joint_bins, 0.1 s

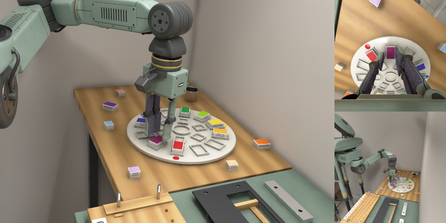R joints -72 101 75 128 71 95 92, 579 37 53, -2 0 -100, -50 87 0, 28. Torso joints 566. Camera 291 -616 438, 38 82 -43, 92 -38 8

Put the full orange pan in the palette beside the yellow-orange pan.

138 131 130 118 131 131 136 77 128
